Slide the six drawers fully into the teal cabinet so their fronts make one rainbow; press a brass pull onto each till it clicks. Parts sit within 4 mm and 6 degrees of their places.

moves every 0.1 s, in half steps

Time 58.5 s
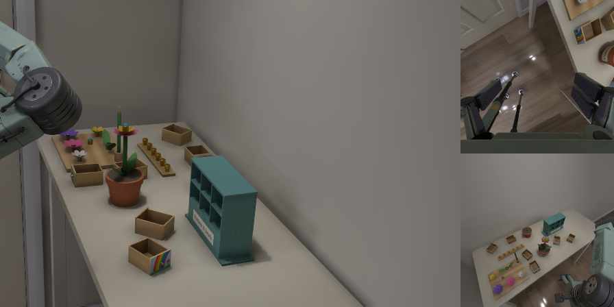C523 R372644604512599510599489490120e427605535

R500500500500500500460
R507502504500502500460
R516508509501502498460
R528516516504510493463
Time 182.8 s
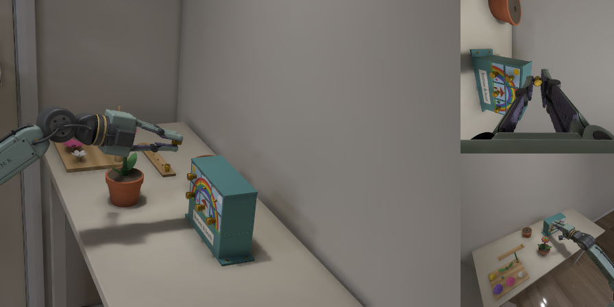C523 R479640581590520540514403517014e353671522

R532566429528504475500e469610530
R534570437522502483500e479578527
R535564448512500491500e494548522
R533550464505500496500e505526515
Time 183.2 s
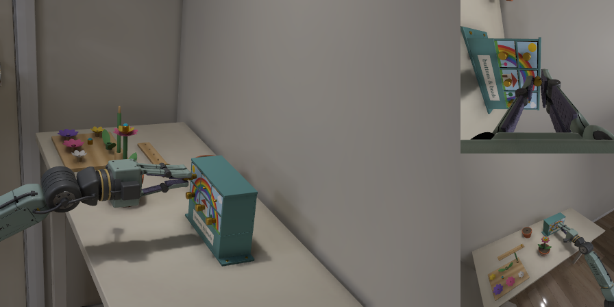C523 R487654568591500540500400500014e348689527

R526528483
R520512498
R510502503
hold
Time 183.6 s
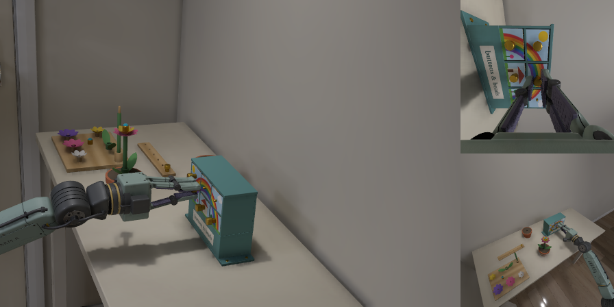C523 R491658566592500540500400500014e351690529

hold
R500498500
hold
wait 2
R502500501
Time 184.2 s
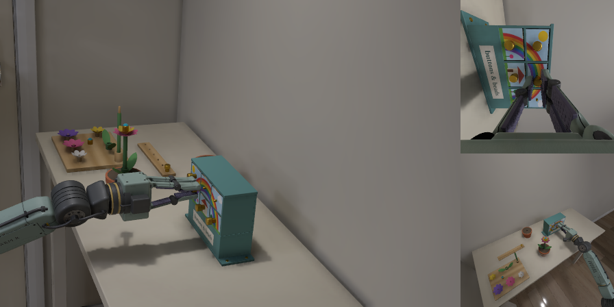C523 R491658566592500540500400500014e351690529

R508500502
R510500503
R510500503
R510500503499502502500
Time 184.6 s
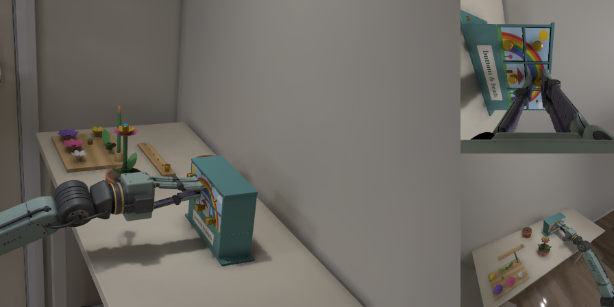C523 R493658566592500540500400500014e353690529

R509500505
R509500505500500500500
R510500503
R508500502
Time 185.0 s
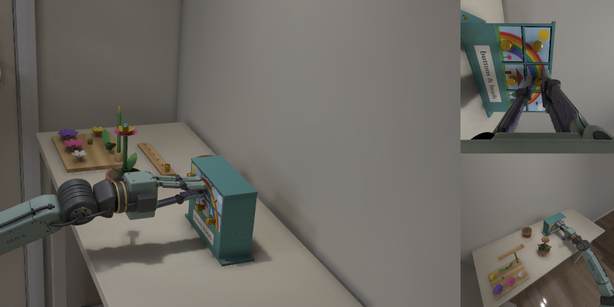C523 R494658567592501540500400501014e354689529

R508500502
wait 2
R506500501500500500514
R504500500
hold
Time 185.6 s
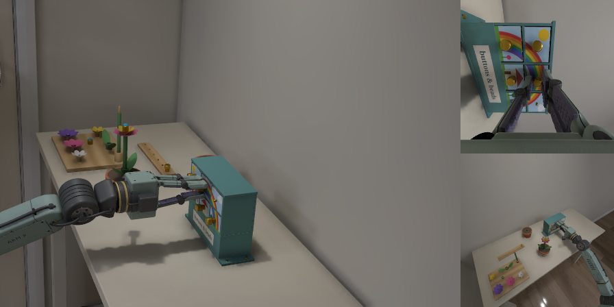C523 R495658567592501540501400501020e355689529

R495500497
R483500493
R472500488e472504493
R461496491e465500489
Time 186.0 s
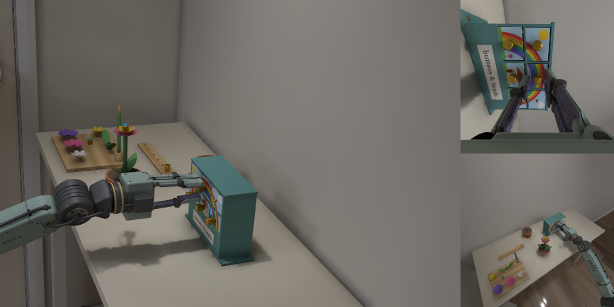C523 R491658566592501540501400501028e352690529

R453486498498500503500e462494485
R458468524496500511500
R470450552492500518500
R480440574486498529500
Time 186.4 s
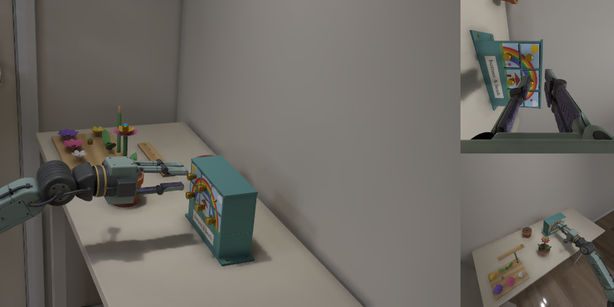C523 R483652571592509539508400504028e347684524

R485440582481498540500e555370474
R489448586480500546500e568348486
R494460594480500546500e580348510
R499478601477500547500
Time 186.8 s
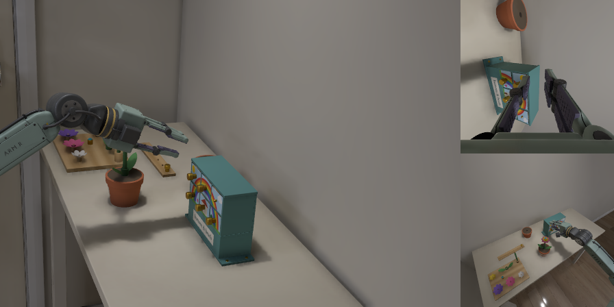C523 R480641589583542536538409518028e361654522

R504496604477498547500e597370556
R508512602479498548500e597392572
R511524601479500548500e597408589
R512532595478500545500e592430600
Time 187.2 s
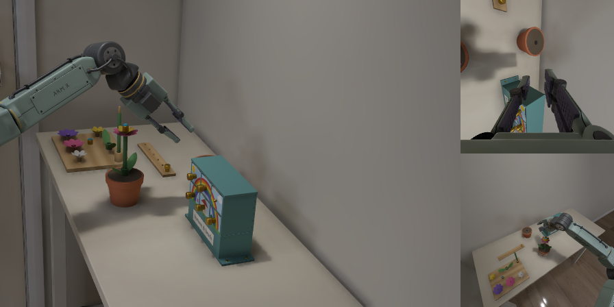C523 R482643611562574527567433531028e382630537

R513538593478498545500e592448616
R512542595480498546500e586462626
R509542596480498546500
R507544595478498545500
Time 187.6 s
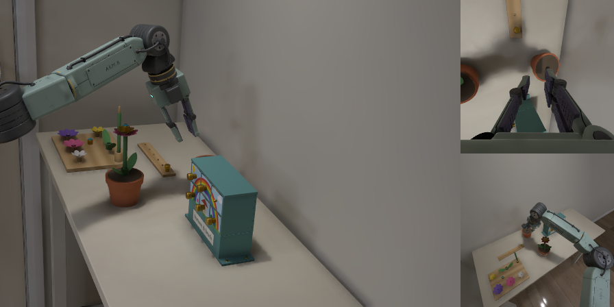C523 R484651632532594515585465540028e401621564

R505546595479498544500
R502548596482500538500
R501550593486500529500
R500546579491500516500
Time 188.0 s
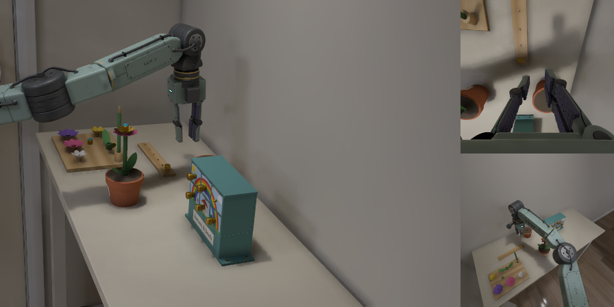C523 R485661652503600502590496544028e412624600

R501538563496500507500
R502526540
R501518522
R502510508
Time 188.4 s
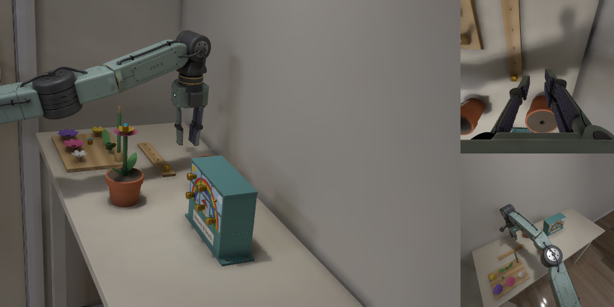C523 R485668662500600500590500544028e413627612

R501504503
Re500492500
hold
hold
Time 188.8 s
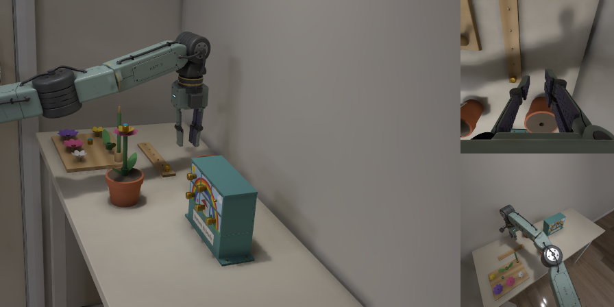C523 R485668662500600500590500544028e412627612

B499499500
B493494500
B481485500
B471478500
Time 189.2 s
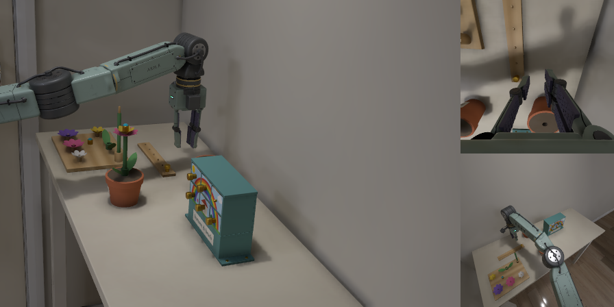C523 R482669659500600500590500544028e410627609

B468477500
B476483500
hold
hold
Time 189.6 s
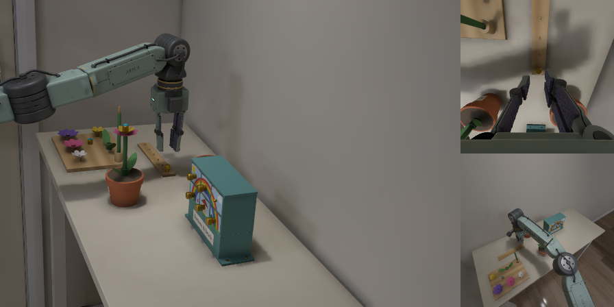C523 R473668650500600500590500544028e401626599

hold
hold
hold
hold
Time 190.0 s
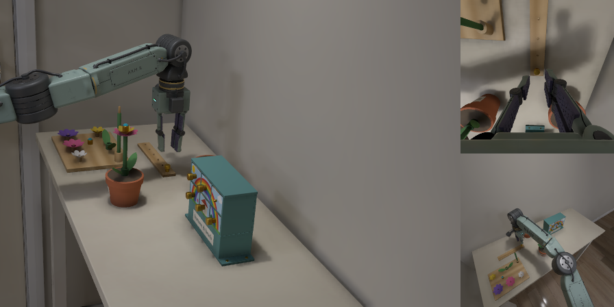C523 R474668651500600500590500544028e401626600

R500502500
R500514500
R500526500
R500530500
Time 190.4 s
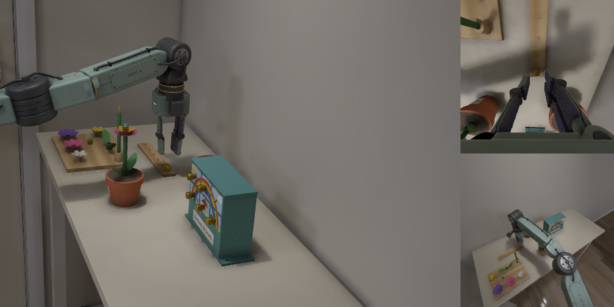C523 R474671650500600500590500544028e402628599

R500524500
R500514500
hold
hold
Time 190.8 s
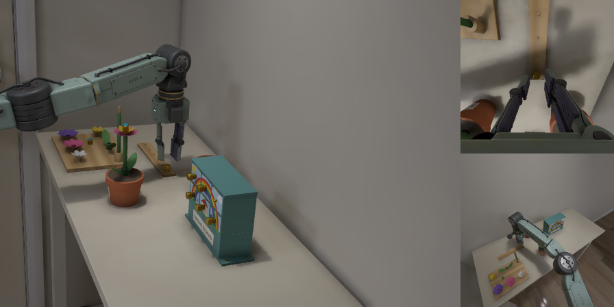C523 R474674651500600500590500544028e402630598

hold
hold
R498508499
R498516499
R500526500
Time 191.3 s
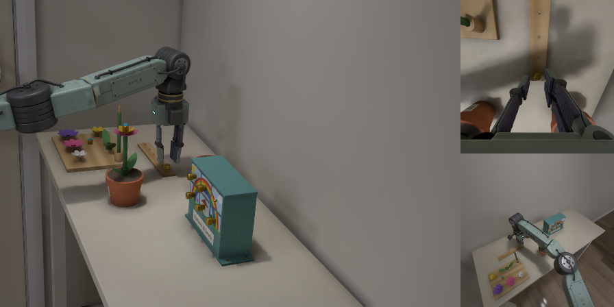C523 R473677650500600500590500544028e402631597

R499530502
R499526502
R500516500500500500472
R500508500
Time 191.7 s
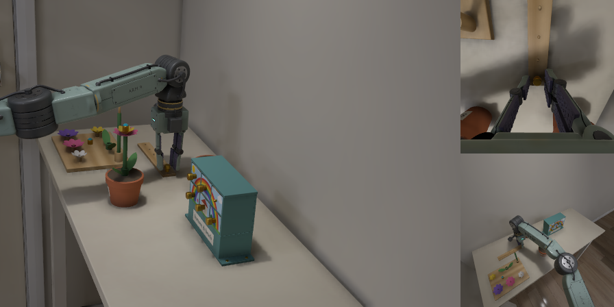C523 R473681651500600500590500544026e403633595

R500506500
hold
hold
hold
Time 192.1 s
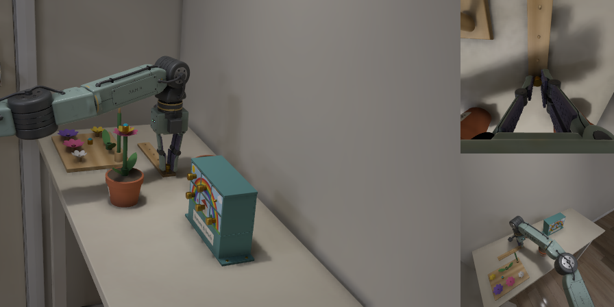C523 R473682651500600500590500544014e403634595

hold
hold
R500486500
R499472497
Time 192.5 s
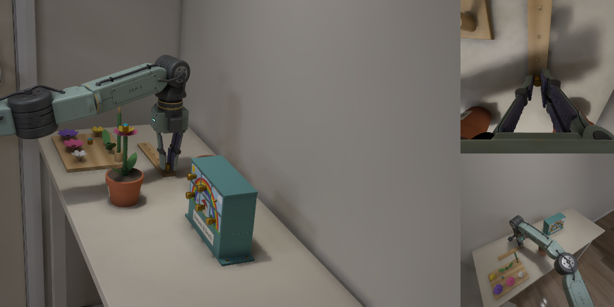C523 R473680651500600500590500544014e403633595

R501450491
R504436481e491464504
R510426455503502495500e491456472
R516426428505504487500
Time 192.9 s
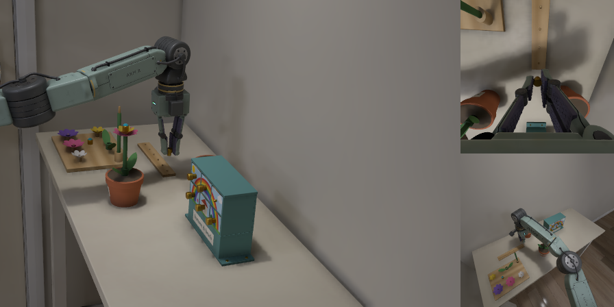C523 R475666644503600501590496543014e401626594

R520432414512506475500
R520436414516506465500
R519440416520508461500e459480356
R519446416522510457500e448490359
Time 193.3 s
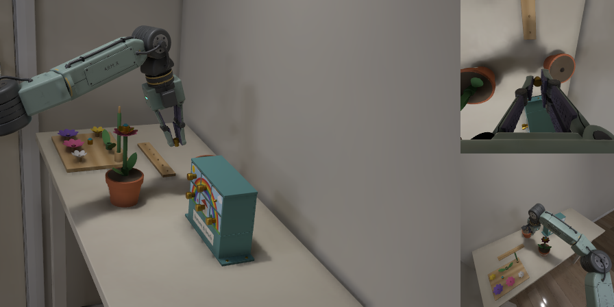C523 R479653625529595512588468536014e396621566

R517454415522508457500e441506366
R515458411525508457500e435522372
R509464408526508460500e429536380
R504474405524506459500e423552386
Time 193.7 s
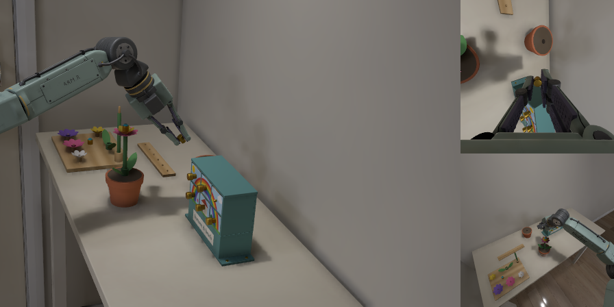C523 R482644606558577525574437522014e382625538

R501484403525506457500e420564395
R496494403527506458500e413584403
R495504405528506461500e415598420
R497512406526504460500
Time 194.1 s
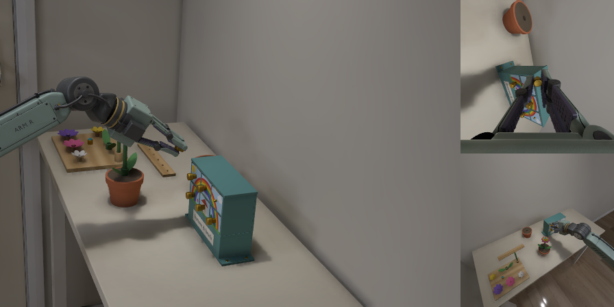C523 R481643585580549535551414504014e364642518

R501518406527504458500e423628458
R509526406529504459500e432628477
R520536410528502461500e448622498
R531544411524502463500e463610511
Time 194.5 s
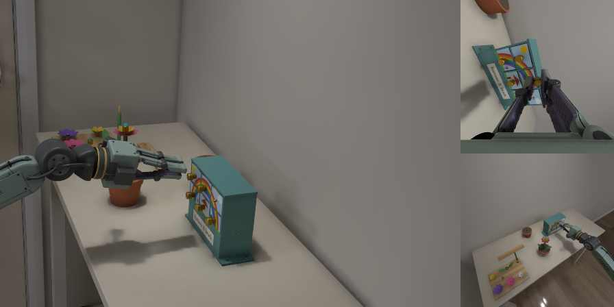C523 R483649565590515540523404485014e349668512

R538546418519502472500
R542546427514502480500
R545536450
R544524477502500497500
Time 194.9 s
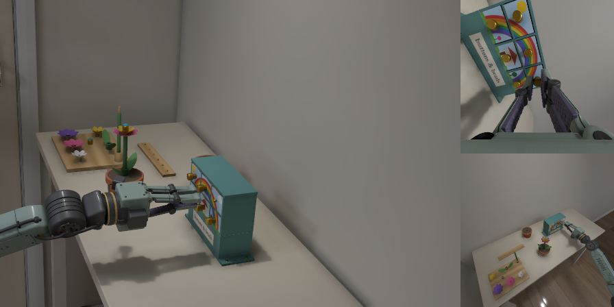C523 R493657552592500540511403476014e349684518

R534510494
R523504504
R513500505
hold
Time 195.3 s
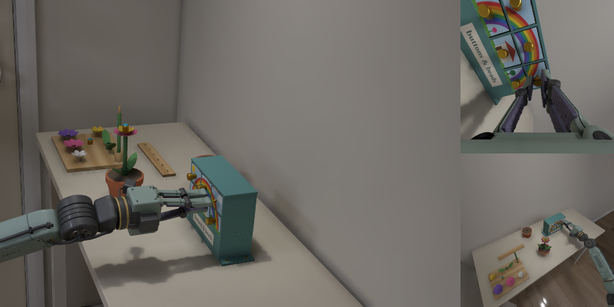C523 R497659552592500540510403476014e354685521

hold
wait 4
R501500503
R505500503
R509500505499502502500
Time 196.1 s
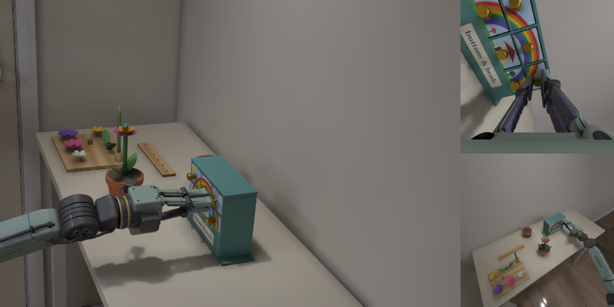C523 R498658552592500540511403476014e355685521

R509500505
R510500503
R510500503e508494502
R513502505e510494503
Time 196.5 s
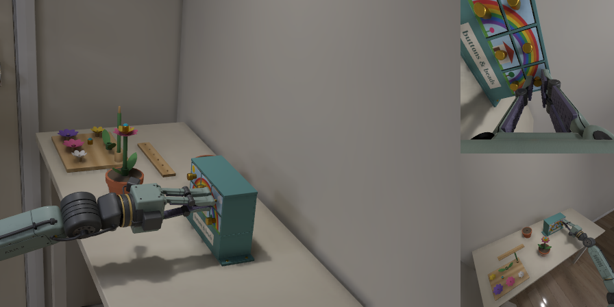C523 R499658553592501539511403477013e356683520

R516502505e511494504
R500500500e499504502
Re499504502
hold
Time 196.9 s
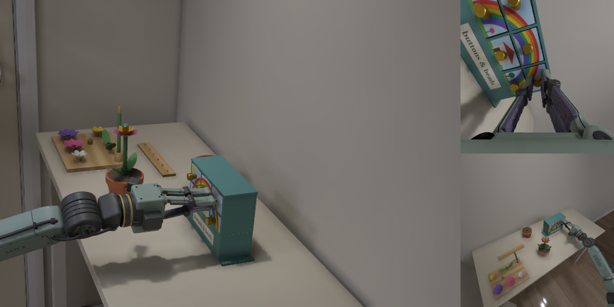C523 R499658553592501539511403477013e356683521

hold
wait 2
R495502497
R490500494
R490500494
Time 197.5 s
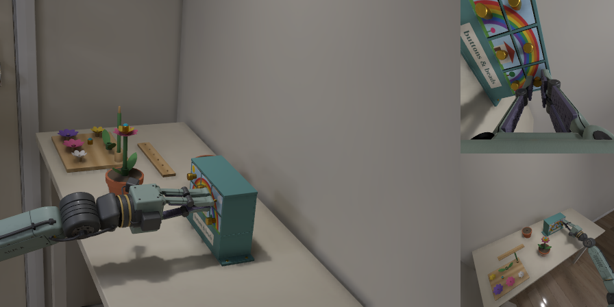C523 R498658553592501539511403477013e355684520

R494500499
hold
hold
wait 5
R502500501
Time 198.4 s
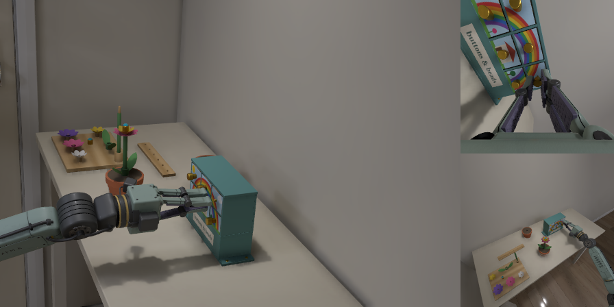C523 R497658552592501539511403477013e354684520

R505500503
R507500504
R510500503
R510500503
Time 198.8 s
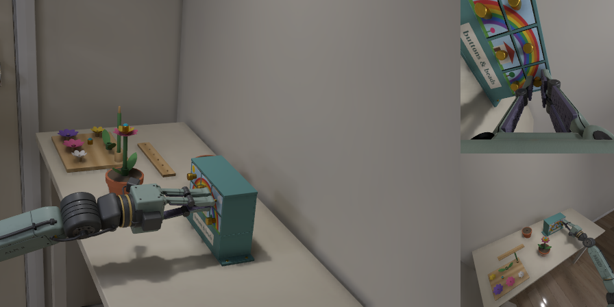C523 R499658553592501539511403477013e356684521

R510500503
R510500503
R513500505
R502502501
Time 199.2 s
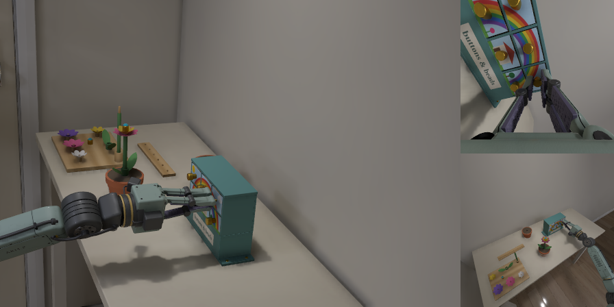C523 R499658553592501539511403477013e356684521

R501500498
hold
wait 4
R504498500
hold
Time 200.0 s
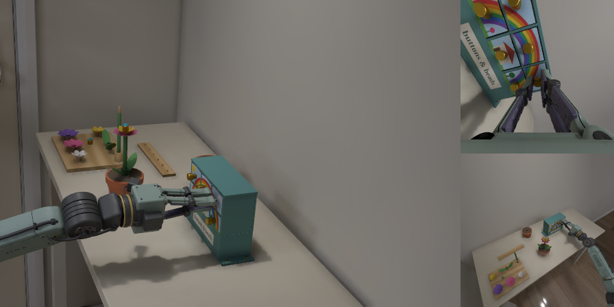C523 R499658553592501539511403477013e356684521

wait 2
R505500503
hold
R504498500
R504496500
R505498499
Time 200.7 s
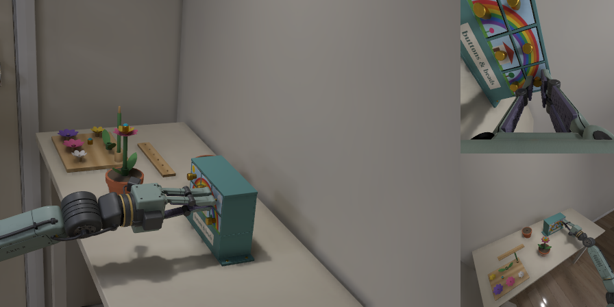C523 R499658553592501539511403477013e356684521

hold
R506504501
R505504503
R502500504
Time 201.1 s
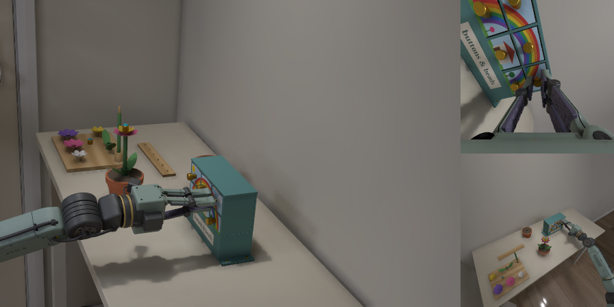C523 R499659553592501539511403477013e356684521

R503500502
hold
R505500503
R507502504
hold
R507500504
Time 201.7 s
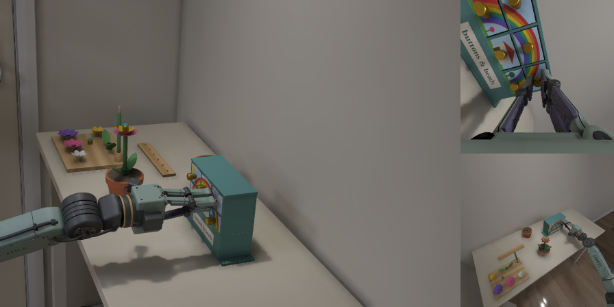C523 R499659553592501539511403477013e356684521

R504500505
R502500508
R502498508
R503496506
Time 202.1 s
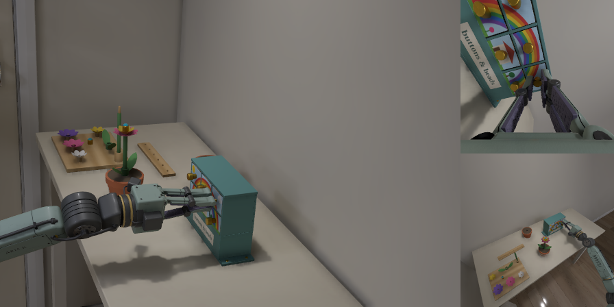C523 R499658553592501538511403476013e356684521

R505494507
R504496509
hold
R501500503
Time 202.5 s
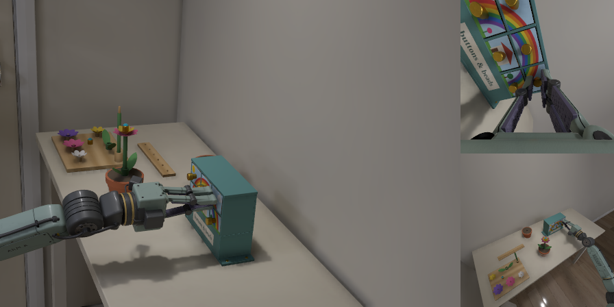C523 R499658554592501539511403477013e357683521

R501500503
R504500505
R507500504
R507500504500500500500
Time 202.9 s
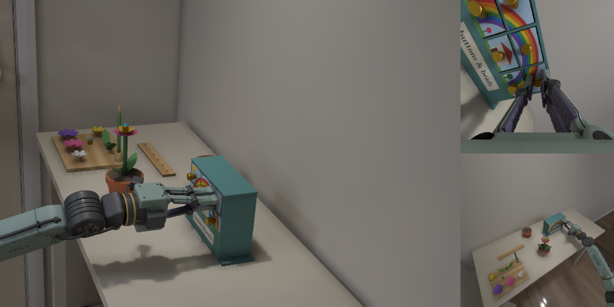C523 R500658554592501539511403477013e357683522

R507500504
R506498506
R508498507
R508500507
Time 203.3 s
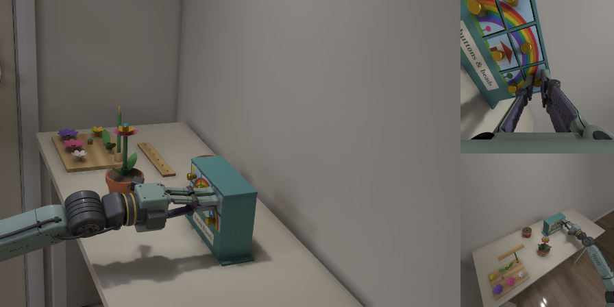C523 R500658554592501539511403477013e358683522

hold
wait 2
R508500507
R500500500
hold
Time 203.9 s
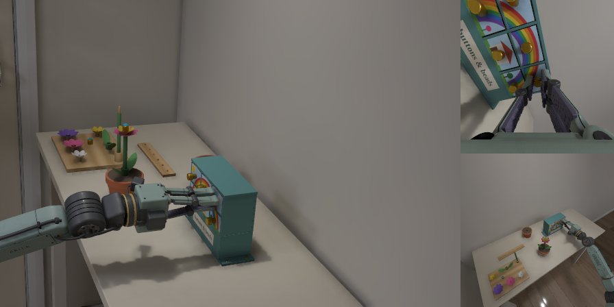C523 R500658554592501539511403477013e358684522

R502500501
hold
hold
R500500500500500500515
R498500499
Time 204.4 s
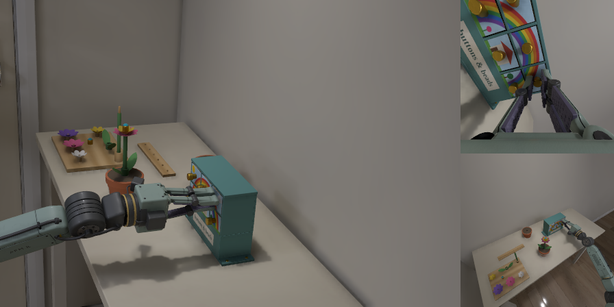C523 R500658554592501539511403477015e358684522

R497500498
R495500497
R485500494
R477500489501500503540
